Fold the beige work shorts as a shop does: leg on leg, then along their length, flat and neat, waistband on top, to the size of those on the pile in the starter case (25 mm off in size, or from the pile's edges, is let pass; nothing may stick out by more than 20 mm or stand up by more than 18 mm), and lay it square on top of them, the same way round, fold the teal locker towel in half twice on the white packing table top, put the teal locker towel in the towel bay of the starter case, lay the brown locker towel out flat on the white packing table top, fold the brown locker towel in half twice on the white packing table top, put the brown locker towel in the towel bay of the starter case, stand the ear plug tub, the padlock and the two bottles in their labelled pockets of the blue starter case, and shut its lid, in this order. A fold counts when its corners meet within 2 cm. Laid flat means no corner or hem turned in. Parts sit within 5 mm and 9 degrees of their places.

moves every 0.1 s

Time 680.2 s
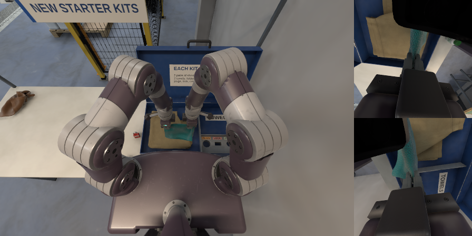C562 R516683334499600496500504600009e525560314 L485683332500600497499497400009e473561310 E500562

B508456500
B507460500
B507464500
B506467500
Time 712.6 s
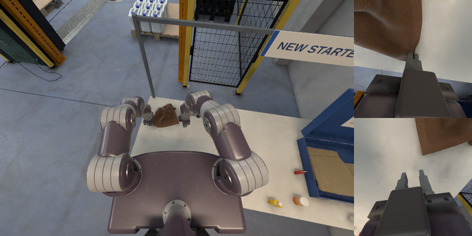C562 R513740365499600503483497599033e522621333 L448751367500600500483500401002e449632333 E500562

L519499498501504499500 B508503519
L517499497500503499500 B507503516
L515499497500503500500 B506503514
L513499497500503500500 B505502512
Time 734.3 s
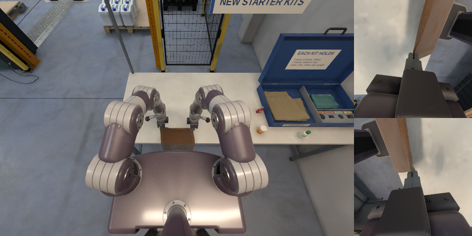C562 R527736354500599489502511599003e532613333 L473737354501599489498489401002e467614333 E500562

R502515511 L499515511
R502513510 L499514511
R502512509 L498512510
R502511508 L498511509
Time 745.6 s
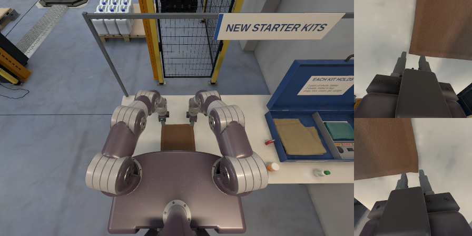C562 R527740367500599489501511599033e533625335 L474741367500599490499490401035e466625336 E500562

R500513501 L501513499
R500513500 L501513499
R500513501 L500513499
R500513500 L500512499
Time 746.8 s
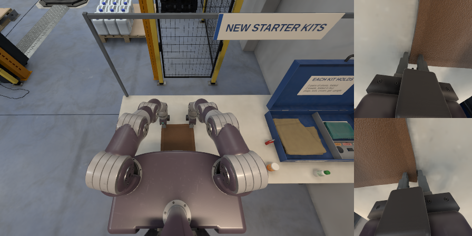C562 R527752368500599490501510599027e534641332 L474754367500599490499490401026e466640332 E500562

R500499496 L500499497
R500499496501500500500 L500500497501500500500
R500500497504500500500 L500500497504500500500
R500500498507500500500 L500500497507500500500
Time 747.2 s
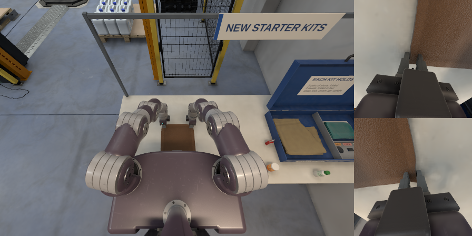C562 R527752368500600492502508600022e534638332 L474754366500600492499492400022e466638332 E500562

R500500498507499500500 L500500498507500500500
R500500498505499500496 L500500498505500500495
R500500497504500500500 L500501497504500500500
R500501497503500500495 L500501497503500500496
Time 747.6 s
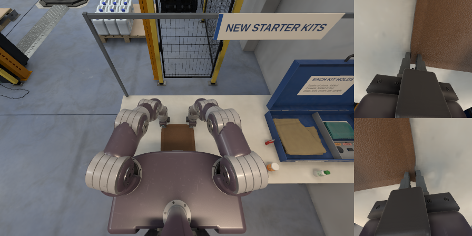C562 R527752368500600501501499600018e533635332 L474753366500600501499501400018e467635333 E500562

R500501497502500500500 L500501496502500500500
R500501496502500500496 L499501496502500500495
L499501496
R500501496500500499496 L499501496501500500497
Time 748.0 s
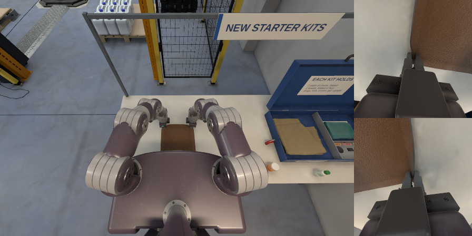C562 R526752367499600504501496600010e533633332 L474753365500600503499503400010e467633332 E500562

R500501495 L500501496499500500500
R500502495498500500495 L500502496498500500500
L499501496498500500500
R501501496498500500500 L499501496498500500500
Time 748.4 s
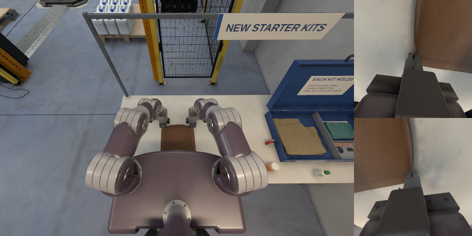C562 R526752366500600502501498600003e533633332 L474753364500600502499502400005e467633332 E500562

R500501496498500500500 L500501497498500500500
hold
hold
hold
hold
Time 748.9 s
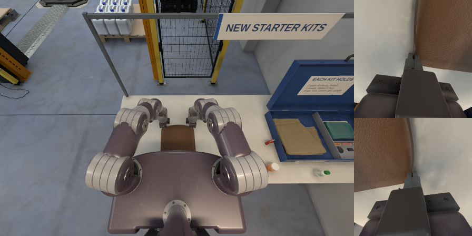C562 R526752365500600501501499600003e533634332 L474753364500600500499500400005e467633332 E500562

R500496496 L499496496
R501491494 L499491494
R500487493 L499487493500500500495
R500485492 L500485492
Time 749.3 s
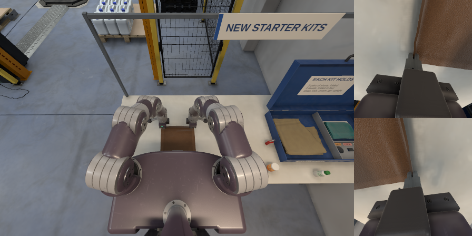C562 R526748363500600501501499600003e532629332 L474749361500600500499500400003e467629333 E500562

R500483490 L500483491
R500482489 L500482490
R500481488 L499481488
R500480486 L499480486
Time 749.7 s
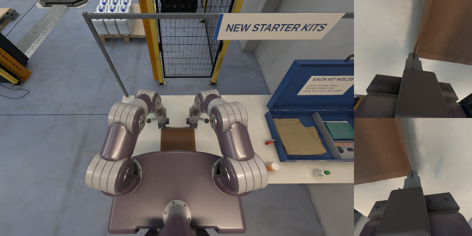C562 R526741358500600501501499600003e532619333 L474741357500600501499501400003e468619333 E500562

R500479485 L500480484
R500479483 L500480483
R501481481 L500481482
R500482481 L500482481
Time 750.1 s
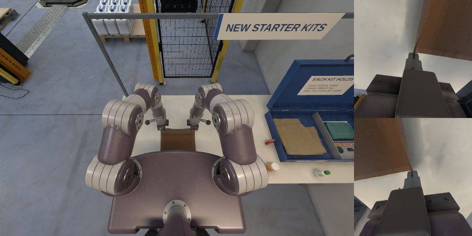C562 R526732351500600501501499600003e531609332 L474733350500600501499501400003e469609332 E500562

R500484480 L500484480
R500486479 L500486479
R500487479500500500500 L500487478500500500500
R500488479e499487488 L500488478501500500500
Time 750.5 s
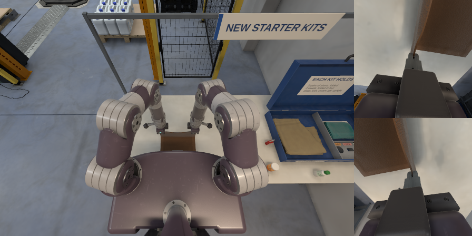C562 R526726342500600501501499600003e530601329 L474727341500600501499501400003e470601330 E500562

R500489478501500500500 L500489478
R500490478 L500490478501500500500
R500491478501500500500 L499492478501500500500
R500492479501500500500 L500493480501500499500
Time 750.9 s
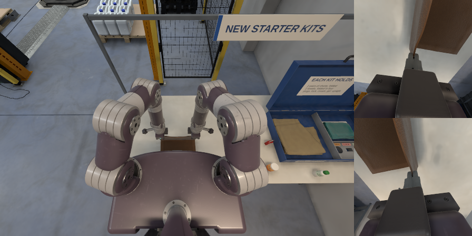C562 R526723334499600503501497600003e529597324 L473724332501600503499503400003e472597327 E500562

R500494480502500500500 L500494481501500499500
R500495482 L500495482501500499500
R500496484501500501500 L500496484501500500500
R500497487 L500497487501500500500
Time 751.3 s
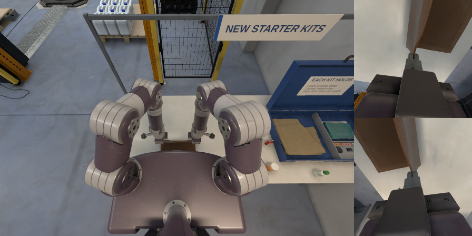C562 R526721326498600505501495600003e528594322 L473722325501600504499504400003e473595325 E500562

R500498492 L500498492
hold
hold
hold
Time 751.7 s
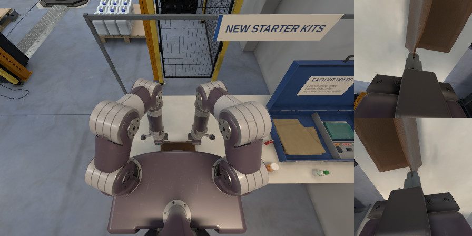C562 R526721325498600505501495600003e527594321 L473722324502600504499505400003e474595324 E500562

hold
hold
L499500498
hold
hold
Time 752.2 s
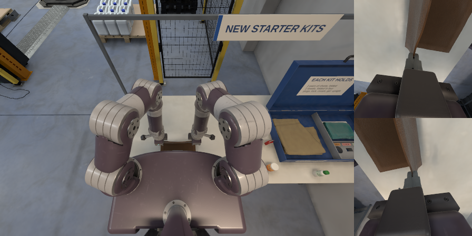C562 R526721325498600505501495600003e527594321 L473722323502600505499505400003e473595324 E500562

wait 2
R500499500 L500499500
R500499502 L500499502 B498500500
R500500504 L500499504 B495500500
R500500505 L500499505 B493500500
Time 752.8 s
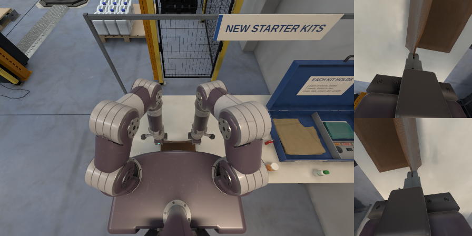C562 R526721326498600505501495600003e528594321 L473722324502600504499504400003e473595324 E500562

R500499507501500500500 L499499507501500500500 B492500500
R500499509 L499499509 B490500500
R500499512 L500500511 B488500499
R500499513e502500501 L500500513e499500511 B486500499
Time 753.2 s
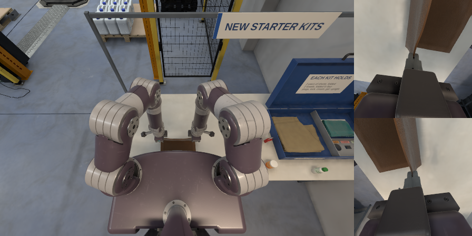C562 R526721331498600505501495600003e529594322 L473722329502600505499505400003e472595325 E500562

R500499514 L499499514 B485500500
R500499514 L499499514 B485500500
R500499514 L500499513 B485500500
R500499515 L500499515 B484500500
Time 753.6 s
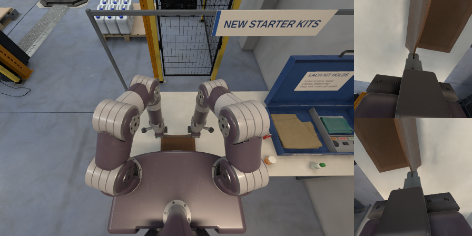C562 R526721337498600505501495600003e530595324 L473723336502600505499505400003e471595329 E500562

R500499515 L499499514 B485500499
R500499513 L499499513 B486500499
R500499513 L500499513 B487500500
R500500512 L500499512 B488500500
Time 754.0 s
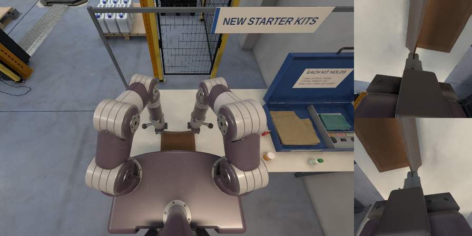C562 R526721343499600505501495600003e530596326 L473723341502600505499505400003e470596330 E500562

R500499509 L499499510 B489500500
R500499508 L499499507 B491500500
R500499506 L499499505 B494499500
R500499503 L500499503 B496500500
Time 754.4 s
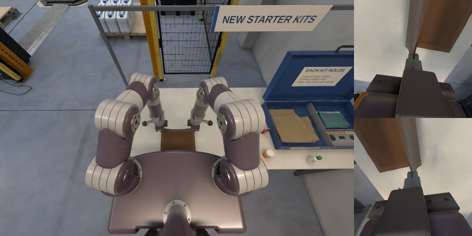C562 R526721348498600505501495600003e531596328 L473722346502600505499505400003e469596333 E500562

Re495496523 L500499502
Re495496523
Re495496523
Re495496523
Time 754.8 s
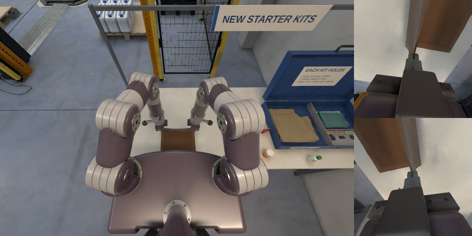C562 R526721348498600505501495600003e531596327 L473722346502600505499505400003e469596333 E500562

Re495496523
Re495496523
Re495496523
Re495496523
Re495496523
Re495496523
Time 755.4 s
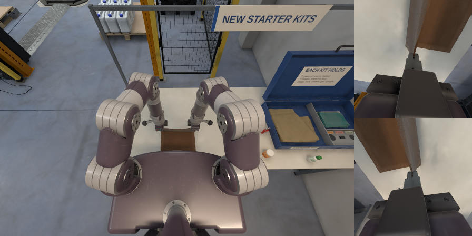C562 R526721348498600505501495600003e531596327 L473722346502600505499505400003e469596333 E500562

hold
hold
R500499498502500500500 L500499498502500499500
R500500498504500501500e502502491 L500500497504500499500e499500501
R500500497506500501500 L500500497506500499500
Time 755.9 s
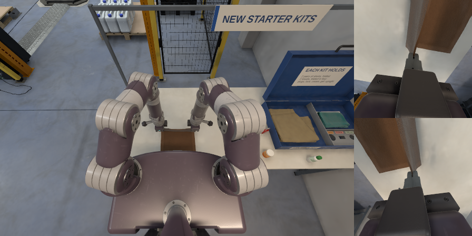C562 R526721347498600508501492600003e531596326 L473722345503600508499508400003e469595333 E500562

R500500496507500501500 L500500497507500499500
R500501497507500502500 L500500497507500498500
R501502497508500502500 L500501496508500498500
R502501496509500501500 L500501496509500498500
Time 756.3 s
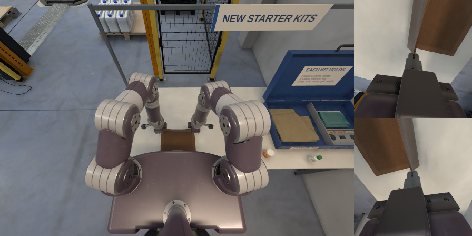C562 R526721347495598519502482598003e531597323 L473722345505598518499518402002e469596332 E500562

R501501495509500502500 L500501496509500498500
R500501495509500502500 L500501496509500497500
R500501496509499502500 L500501496509500497500
R500501497509499502500 L500501495508499498500
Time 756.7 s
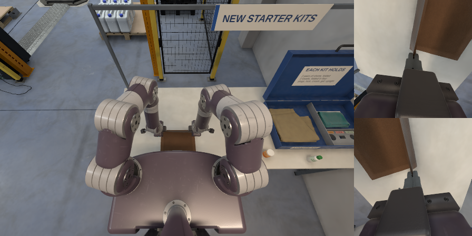C562 R526722345493595531502469595003e532598321 L473723343509595531500531405002e469599330 E500562

R500500497509500502500 L500501495508499498500
R500500496508500502500 L500500497508500498500
R500501496507500502500 L500500497507500498500
R500501497506500501500 L500500497506500498500
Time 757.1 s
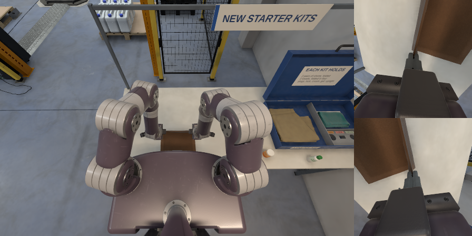C562 R526723344490590542503458591003e532601319 L473723342512591541502541409002e469602329 E500562

R500500497505500501500 L500500497505500499500
L500500498503500499500
hold
hold
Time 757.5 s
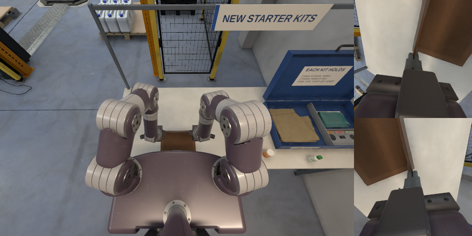C562 R526723343489588546503454589003e532603318 L473724342513588545503545411002e469604329 E500562

hold
hold
R500499500 L500499500 B499500500
R500499502 L500499502 B498500500
R500499503 L500499503 B496500500
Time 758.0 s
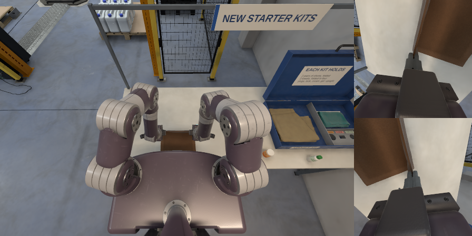C562 R526723344489588546503455589003e532603318 L473724342513588545503545411002e469604329 E500562

R500499504 L500499504 B495500500
R500499505 L499499505 B493500500
R500499507 L499499507 B492500500
R500499509 L500499509 B490500500
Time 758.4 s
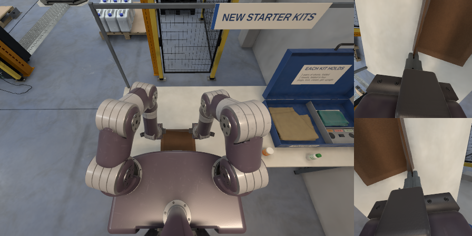C562 R526723347489588546503455589003e533603319 L473724345513588545503545411002e468604330 E500562

R500499510 L500499510 B489500500
R500499511 L500499511 B488500500
R500499512 L500499512 B487500500
R500499512 L500498513 B486499500
